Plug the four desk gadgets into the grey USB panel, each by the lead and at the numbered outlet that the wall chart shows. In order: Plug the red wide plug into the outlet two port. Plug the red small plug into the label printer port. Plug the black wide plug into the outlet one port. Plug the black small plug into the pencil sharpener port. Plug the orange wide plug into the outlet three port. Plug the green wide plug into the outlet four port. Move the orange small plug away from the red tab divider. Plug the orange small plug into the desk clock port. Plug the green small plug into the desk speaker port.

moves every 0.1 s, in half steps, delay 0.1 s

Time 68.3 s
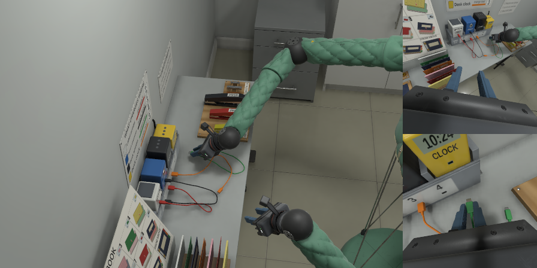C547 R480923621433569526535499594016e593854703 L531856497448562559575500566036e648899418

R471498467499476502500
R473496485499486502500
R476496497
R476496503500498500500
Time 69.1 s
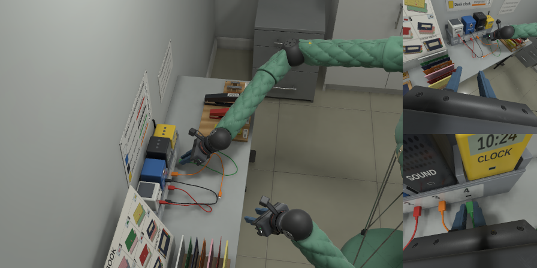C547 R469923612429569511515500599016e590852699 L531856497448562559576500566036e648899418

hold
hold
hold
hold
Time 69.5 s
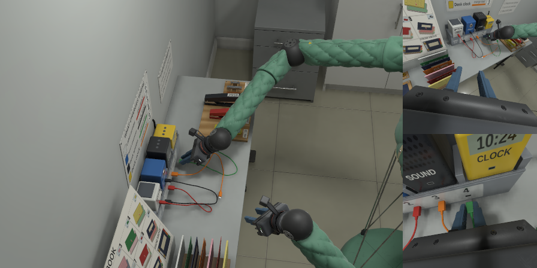C547 R469923612429569511515500599016e590852699 L531856497448562559576500566036e648899418

hold
hold
hold
R500496503
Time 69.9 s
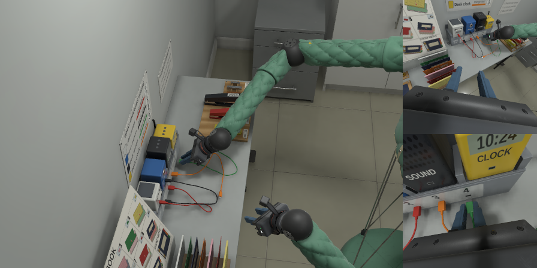C547 R469923612429569511515500599016e590852699 L531856497448562559576500566036e648899418

R496496505
R492496503
R490496502
R490496502
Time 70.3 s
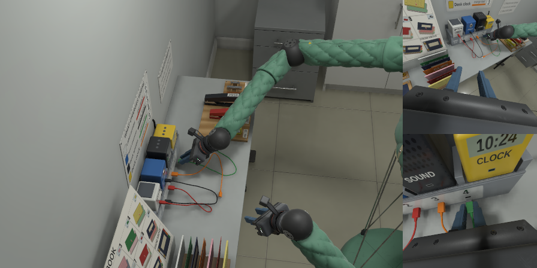C547 R468923613429569511515500599016e589852698 L531856497448562559576500566036e648899418

R492496503
R492496503
R489496504
R485496505
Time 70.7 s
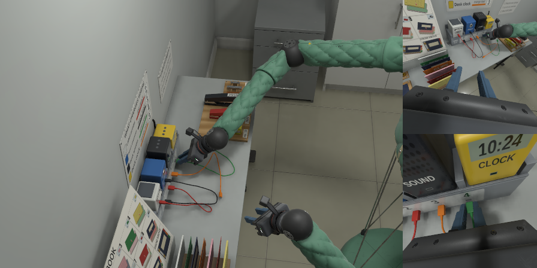C547 R466923613429570511515500599016e589852697 L531856497448562559576500566036e648899418

R482496505
R482496505
hold
hold
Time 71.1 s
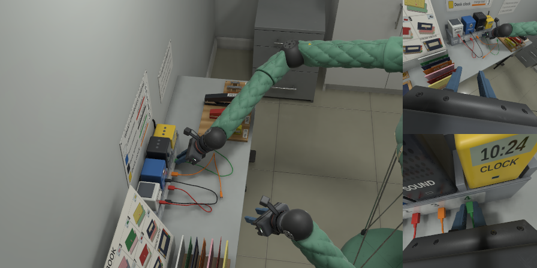C547 R465923613430570511515500599016e588852696 L531856497448562559576500566036e647899418

hold
R497496503e494500489
R503496503
R506496502
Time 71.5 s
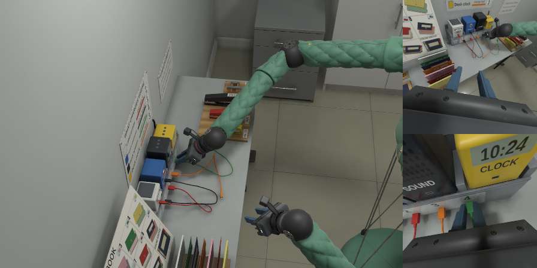C547 R465923613429570511515500599016e588852696 L531856497448562559576500566036e647899418

hold
hold
R504494501500500500515
hold
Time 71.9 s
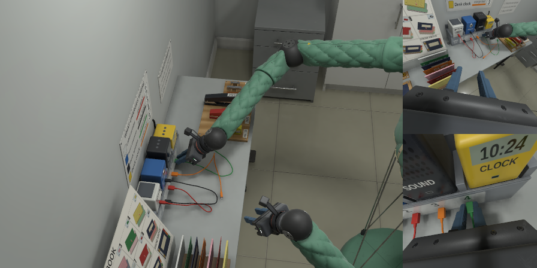C547 R465923613429569511515500599016e588852697 L531856497448562559575500566036e647899418

hold
R504496501
R504496501
R514482499
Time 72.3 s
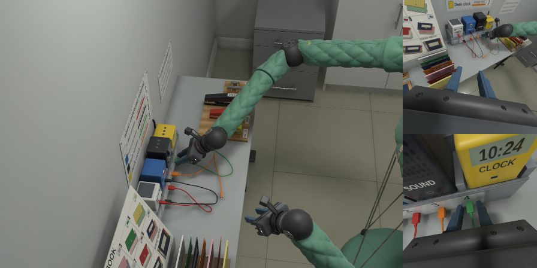C547 R465923613429569511515500599031e588851697 L531856497448562559576500566036e647899418

R524466497500498500500
R533458489500490500500
R538462480500478500500
R542470470501462498500e509476526
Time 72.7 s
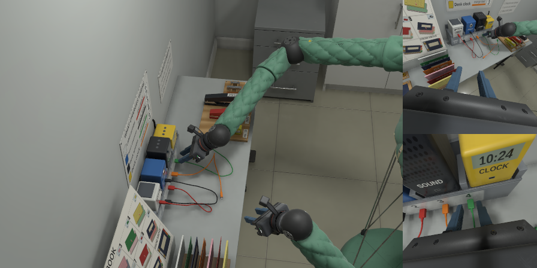C547 R469918612428569509512500599031e590849700 L531856497448562559576500566036e647899418

R545480460501448498500e511468530
R548484454501440498500e509464529
R551488451501438498500e504464522
R549488453500438497500e498458514
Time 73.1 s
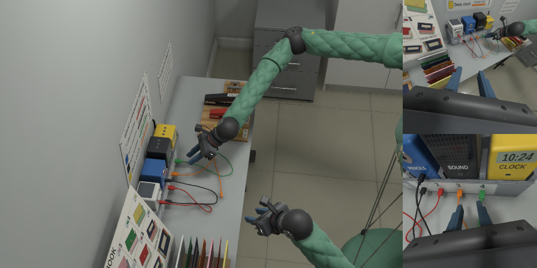C547 R478914604430570486479499598031e593843708 L531856497448562559576500566036e648899418

R551492454500436497500e494442510
R551496457500438497500e483432496
R551502457500438497500e476422485
R546504463500446497500e470428471
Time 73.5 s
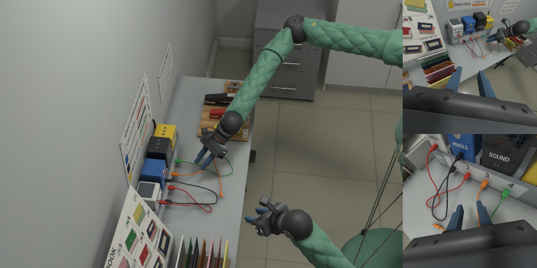C547 R488913594443571458439498580031e593831712 L531856497448562559575500566036e648899418

R539504470501452498500e476448473
R536506473501456498500e486496480
R536508473501456498500e504568493
R539508473501454498500e513600498
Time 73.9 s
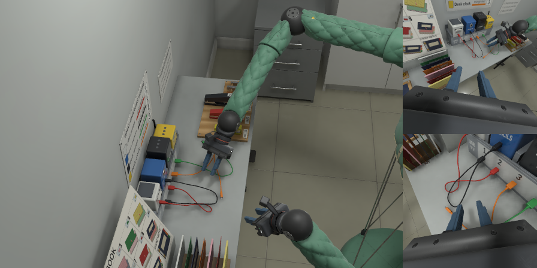C547 R496914587462572442415498553031e589821709 L531856497449562559576500566036e647899418

R546516471500448497500e512602492
R546512469498444499500
R545516467500444500500
R539524470501452498500
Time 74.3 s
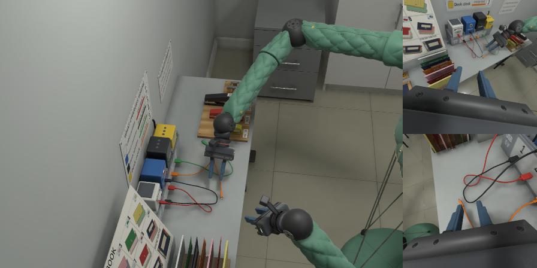C547 R504917581486573433402500521031e592837709 L531856497448562559575500566036e647899418

R527528478501464498500
R516528488500474500500
R508520494500484500500
R504510498
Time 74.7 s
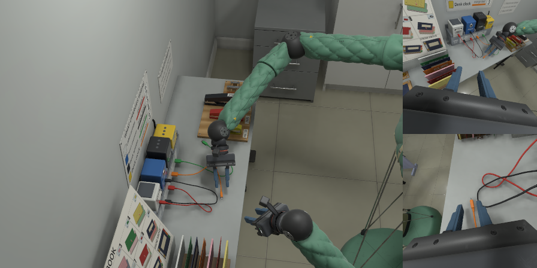C547 R510923576505573432400500492031e590847703 L531856497448562559576500566036e647899418

hold
hold
hold
R504500495499506502500
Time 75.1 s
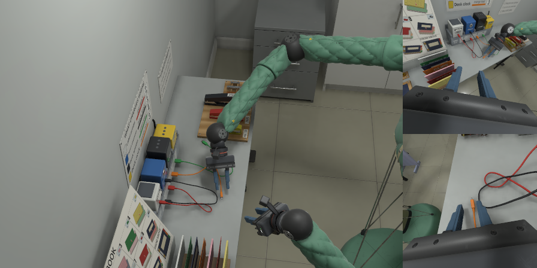C547 R510925576507573432401500489031e590848702 L531856497448562559576500566036e647899418

R505506488499510502500
R505512488499508502500
R504514490500506500500
R501514493
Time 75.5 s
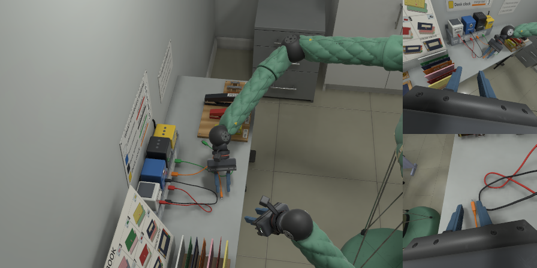C547 R511927574504573432400500494031e590849702 L531856497448562559575500566036e647899418

R502512494
R507504498
R511494502
R513488503
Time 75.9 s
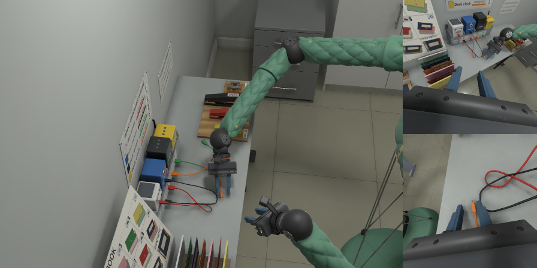C547 R511929572503573432400500495031e590850700 L531856497448562559576500566036e647899418

R511488502
R513490501
R514490502
R507490504
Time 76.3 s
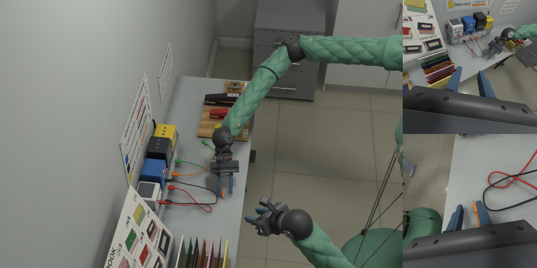C547 R514928572503573432400500495031e591849702 L531856497448562559576500566036e647899418

R498488506
R491490508
R491492508
R493494505
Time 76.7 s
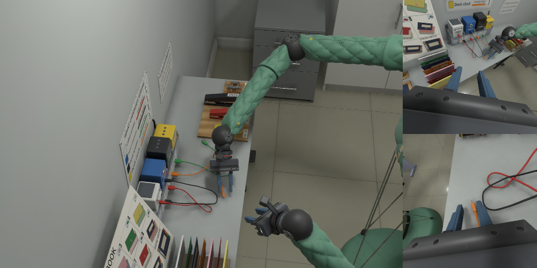C547 R512926573503573432400500495031e591848703 L531856497448562559576500566036e647899418

hold
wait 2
R503498503
hold
R505498504
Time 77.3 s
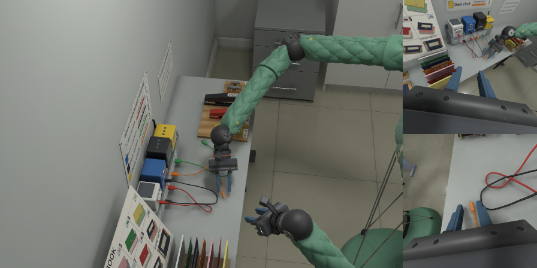C547 R512926574503573432400500495031e591848703 L531856497448562559576500566036e647899418

hold
hold
hold
R502498501504498501500
R500500500509494502500
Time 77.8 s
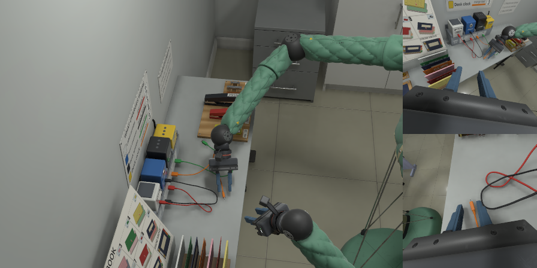C547 R512926574503573432400500495031e591848703 L531856497448562559576500566036e647899418

R500498500510492501500
R502500501510492501500e480486472
R500498500511492502500
R500498500511492502500
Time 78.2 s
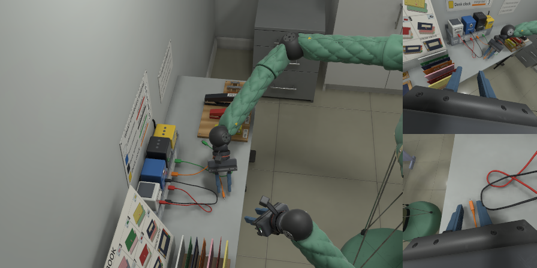C547 R512927574506578438401500490031e588845700 L531856497448562559575500566036e647899418

R503504500510494501500
R501506498507494501500
R501510496
R503512497
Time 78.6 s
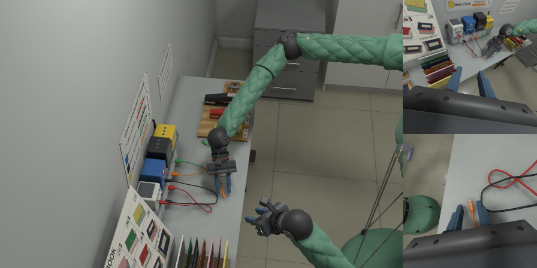C547 R511928573508582443401500485031e585842697 L531856497448562559576500566036e647899418

R503508500
hold
hold
R504496501500500500469
hold
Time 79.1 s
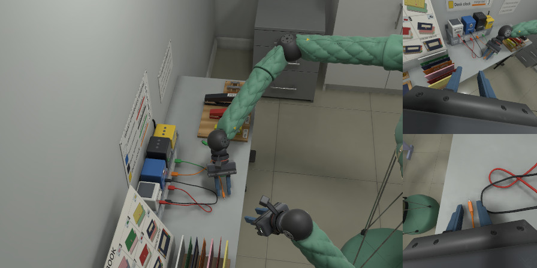C547 R511930573508582443401500485031e585843696 L531856497448562559576500566036e648899418

hold
hold
hold
hold
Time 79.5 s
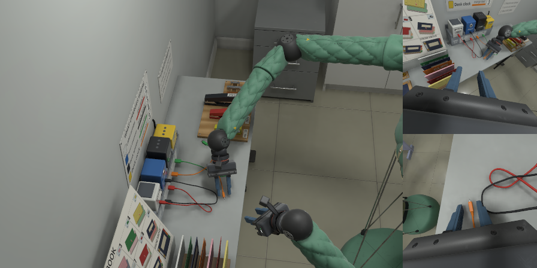C547 R512930573508582443401500485027e585843696 L531856497448562559576500566036e648899418

hold
hold
R502496501
R502486501
R503476500500502500500
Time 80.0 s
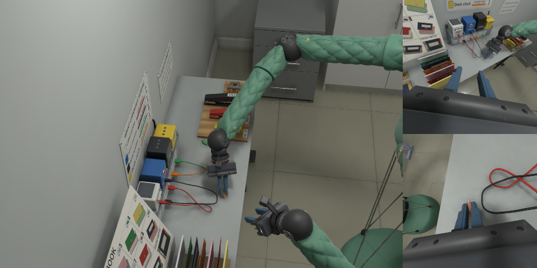C547 R512930573508582443401500485008e585843696 L531856497448562559576500566036e648899418

R504476498500504497500
R505484494500506494500
R507492492499508492500
R507496492499508489500
